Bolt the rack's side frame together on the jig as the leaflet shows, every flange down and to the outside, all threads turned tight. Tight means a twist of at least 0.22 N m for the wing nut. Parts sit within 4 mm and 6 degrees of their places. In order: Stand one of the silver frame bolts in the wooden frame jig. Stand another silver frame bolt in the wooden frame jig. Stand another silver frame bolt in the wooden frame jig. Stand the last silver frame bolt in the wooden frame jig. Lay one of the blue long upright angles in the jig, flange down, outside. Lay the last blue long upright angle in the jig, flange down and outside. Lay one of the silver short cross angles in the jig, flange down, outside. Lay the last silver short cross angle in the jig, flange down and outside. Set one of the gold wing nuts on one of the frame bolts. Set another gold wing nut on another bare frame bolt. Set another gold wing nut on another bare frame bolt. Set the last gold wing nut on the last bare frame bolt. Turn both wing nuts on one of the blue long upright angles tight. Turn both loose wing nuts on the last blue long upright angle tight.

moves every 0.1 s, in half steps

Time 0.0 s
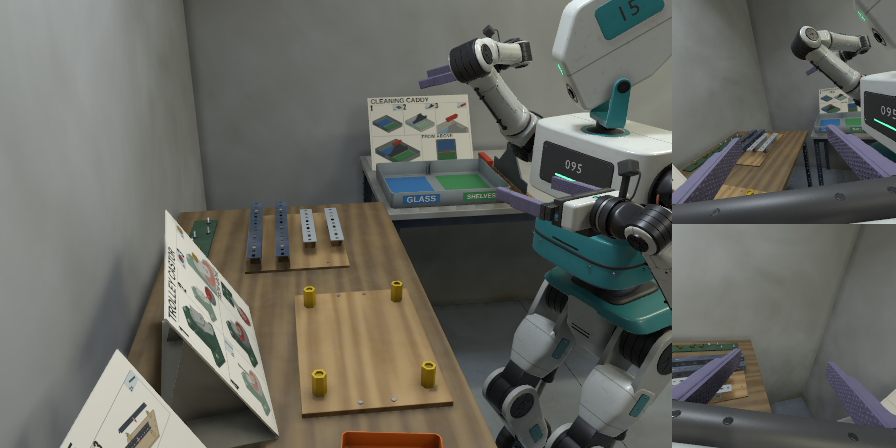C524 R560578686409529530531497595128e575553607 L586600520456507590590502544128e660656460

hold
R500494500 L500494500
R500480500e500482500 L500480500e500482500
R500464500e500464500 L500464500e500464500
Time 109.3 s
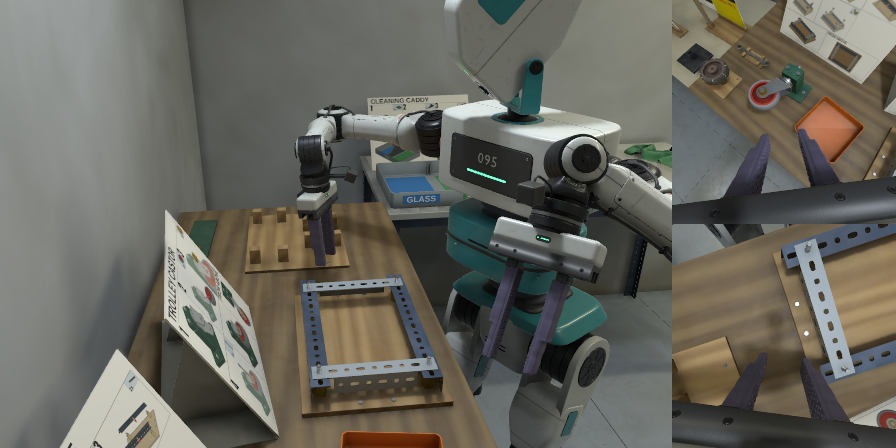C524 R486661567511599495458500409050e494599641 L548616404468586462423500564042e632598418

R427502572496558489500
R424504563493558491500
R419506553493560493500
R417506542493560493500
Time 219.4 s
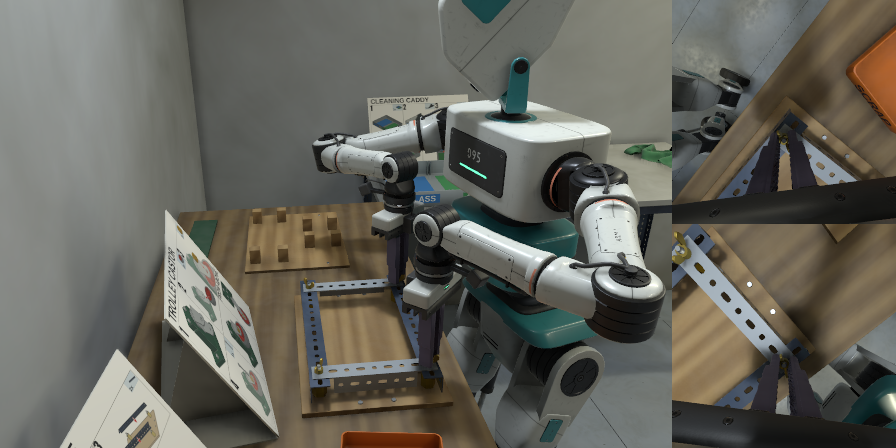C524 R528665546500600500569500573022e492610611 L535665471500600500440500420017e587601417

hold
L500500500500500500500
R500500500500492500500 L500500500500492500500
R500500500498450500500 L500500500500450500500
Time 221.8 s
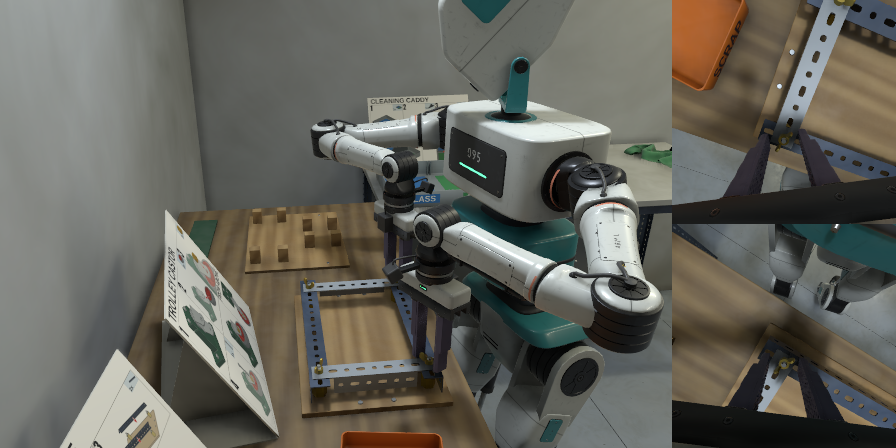C524 R528665546500600500557500418043e491601611 L535665471500600501434500575043e587605417

R500500500500382500500 L500500500500380500500
R500500500500382500500 L500500500500380500500
R500500500500382500500 L500500500500382498500
R500500500500380500500e500486496 L500500500500382500500
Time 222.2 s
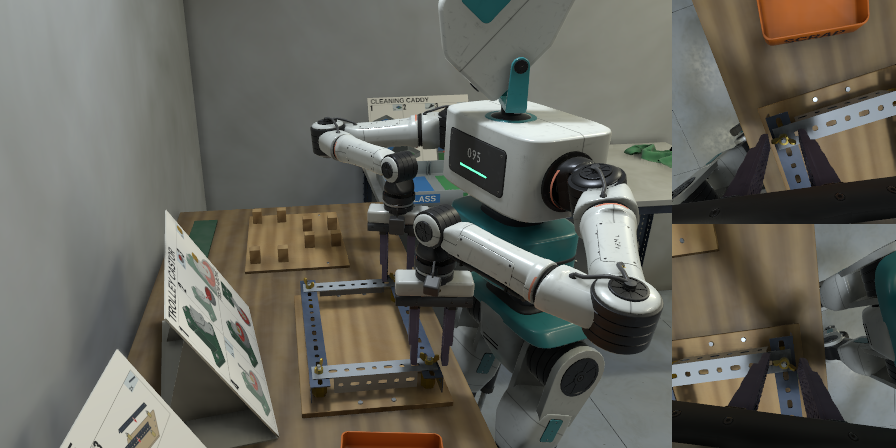C524 R528665546501600500600499493043e491600611 L535665471500600500400500496043e587606417

R500500500500388500460 L500500500500390500460
R500500500500432500460 L500500500500432500460e500498500
R500500500500476500460 L500500500500476498460
hold
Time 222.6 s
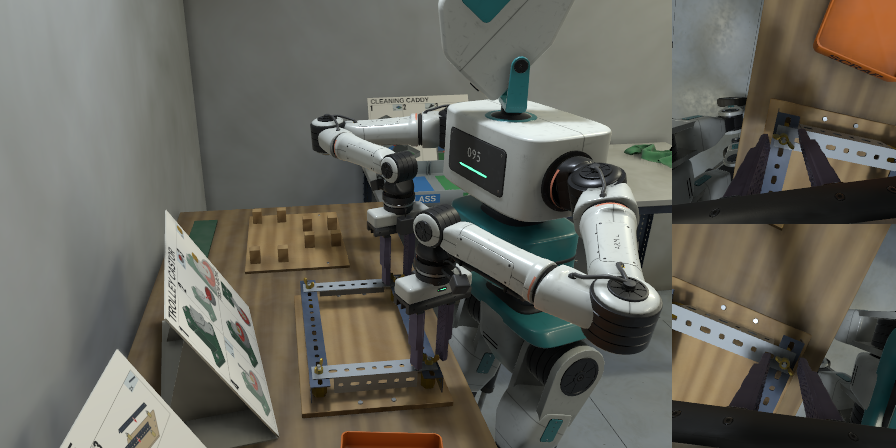C524 R528665546501600500594499534030e491597611 L535665471500600500411500455037e587606417

R500500500500500500460 L500500500500500500500
L500500500500500500472
hold
hold
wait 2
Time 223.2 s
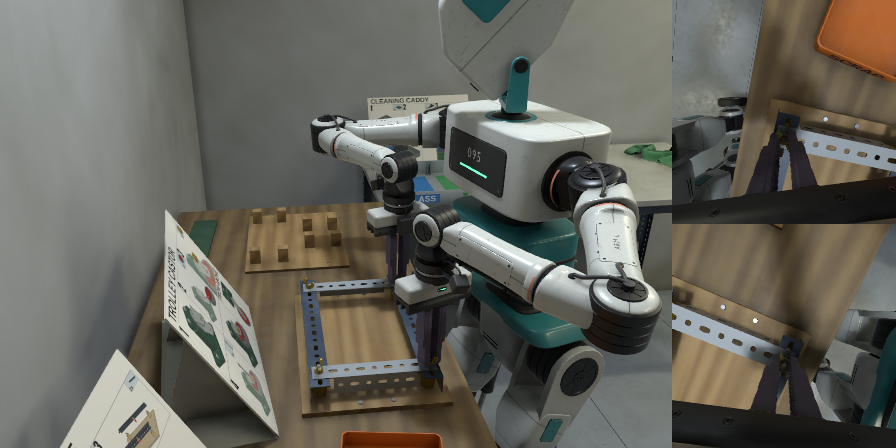C524 R529665546501600500594499534013e491598611 L535665471500600500411500455014e587606417

R498500500500550500500 L500500500500550502500
R498500500500600500500 L500500500500600502500
R498500500500618502500 L500500500500616500500
R498502500500618502500 L500500500500618500500
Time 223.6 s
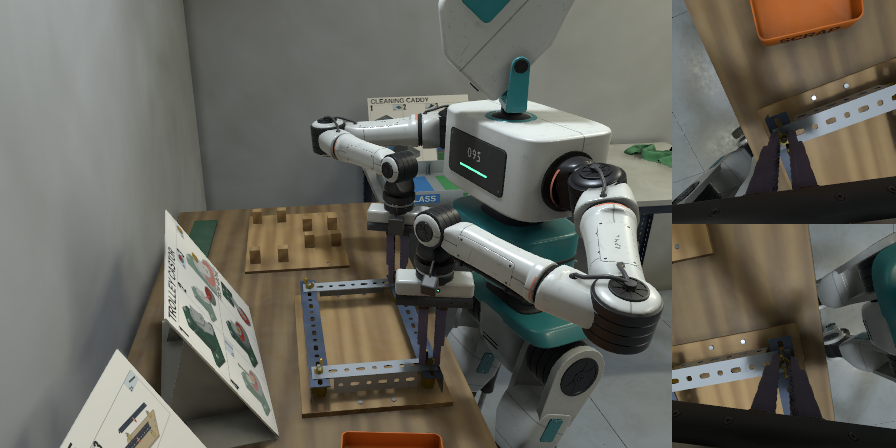C524 R528665546500600500594500466013e491599611 L535665471500600500403500523014e587606417

R500502500500618500500 L500500500500620500500e500490498
R500500500500620500500 L500500500500618500500
R500502500500620500500 L498500500500618500500
R500502500500618500500 L498500500500620502500
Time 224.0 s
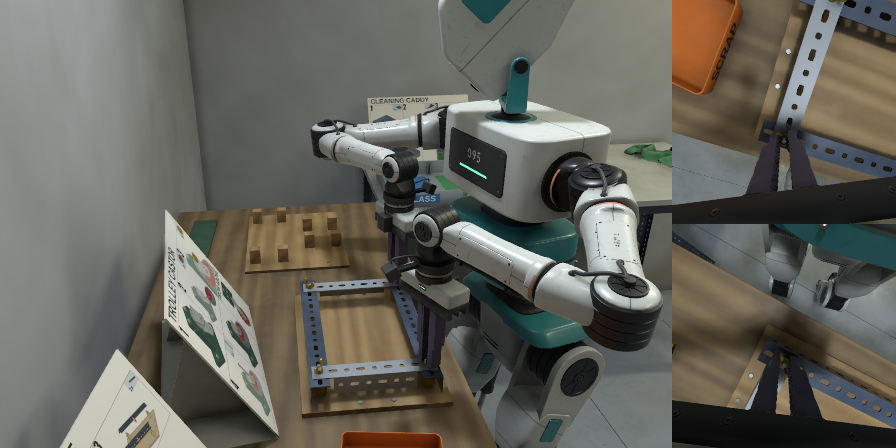C524 R528665546500600500532500405013e491601611 L535665471500600500457500590014e587605417

R500502500500618500500 L498500500500620502500
R500502500500618498500e500502504 L498500500500618502500
R500502500500620498500 L498500500500618500500
R500502500500620500500 L498500500500618500500
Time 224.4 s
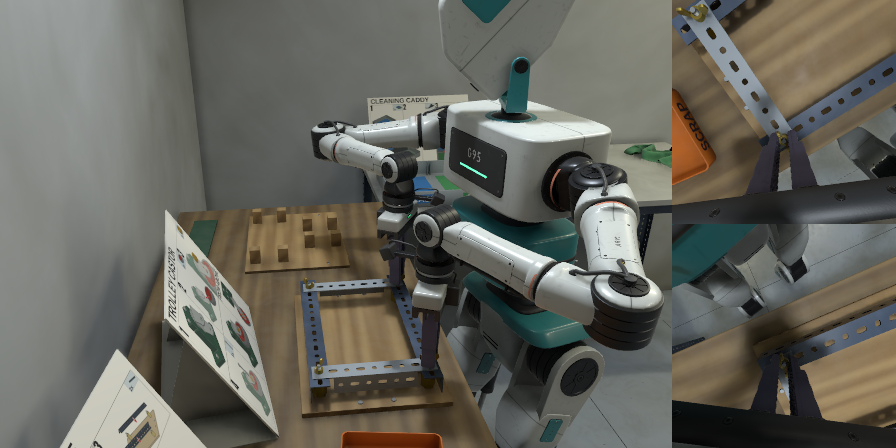C524 R528665546501600500446500416013e491602611 L535665471500600500544500590014e587604417

R500502500500618500500 L498500500500620500500e500490498
R500500500500618500500 L498500500500620502500
R500500500500618500500 L500500500500618502500
R500502500500618500500 L500500500500618500500
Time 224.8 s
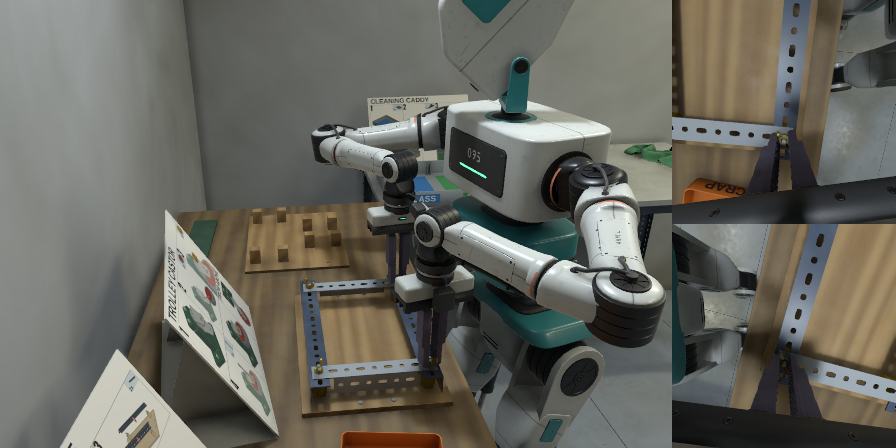C524 R529665546500600500401500489013e491604611 L535665471499600500597501522014e587603417

R498502500500620500500 L500500500500620500500
R498502500500620500500 L498500502500620500500
R498502500502620500500e500506500 L500500502500618500500
R498502500502618500500 L500500500500618500500
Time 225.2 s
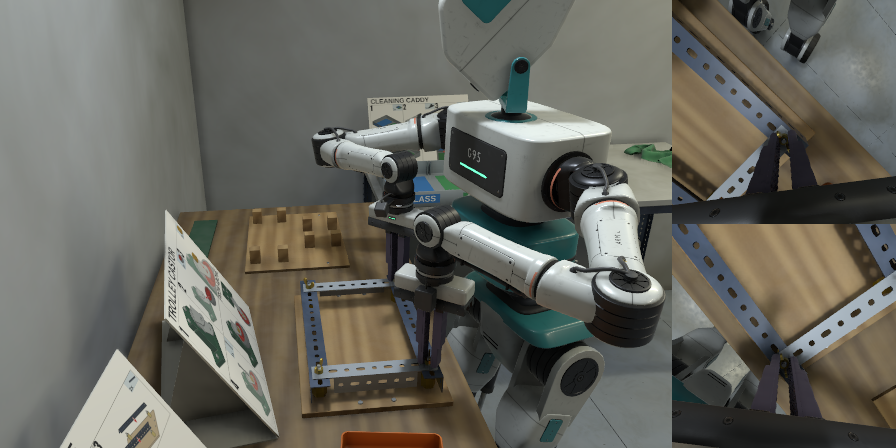C524 R529665546501600500430501571013e492606612 L535665471500600500578500438014e587603417

R498502500500618500500 L500500500500620500500e502490498
R498502500500620502500 L500500500500620500500
R498502500502620502500 L500500500500618500500
R498502500502618500500 L500500500500618500500
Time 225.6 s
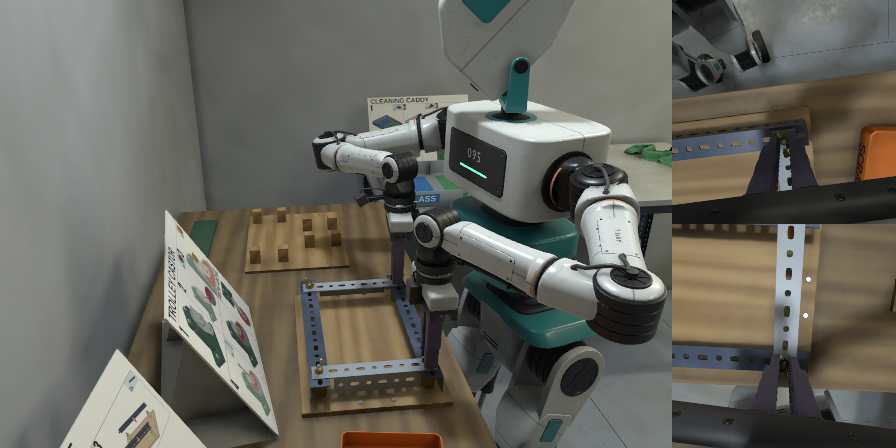C524 R529665546500600500511500599013e492608611 L535665471500600501500501400014e587602417

R498502500500618500500 L500500500500618500500
R498502500500610500530 L500500500498610500529
R498502500502570500500e500500498 L500500500498570500500
L500500500500526500500
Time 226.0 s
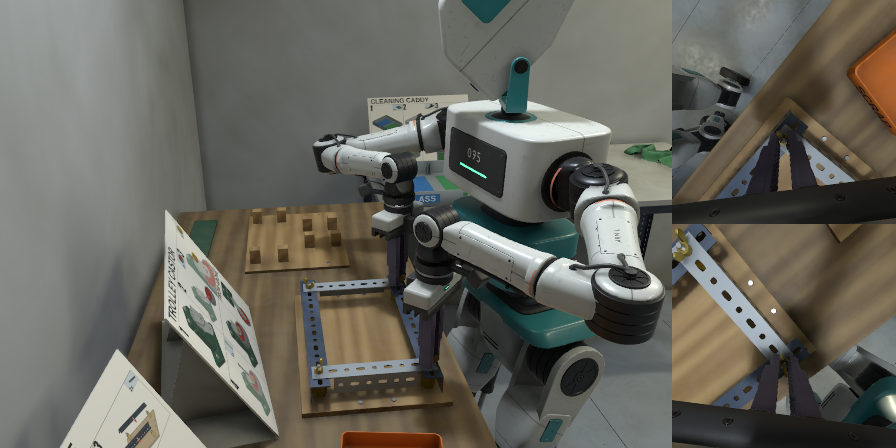C524 R528665546501600500569500573015e492610611 L535665471500600500440500420017e587602417

R498502500500504502500
hold
hold
R502498500500490500500 L500500500500492500500
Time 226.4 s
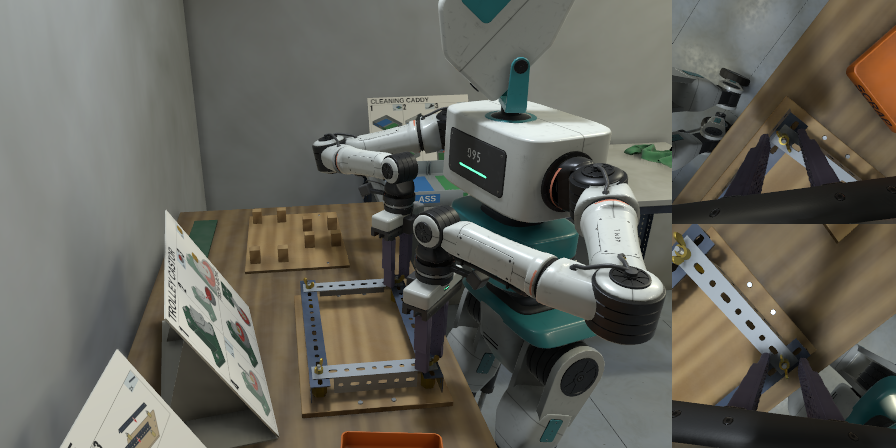C524 R528665546500600500568500573043e492610611 L535665471500600500440500420043e587602417

R500498500500450500500 L500500500500450500500
R500500500500406500500 L500500500500404500500e500496500
R500500500500386500500 L500500500500386500500
R500500500500382500500 L500500500500382500500
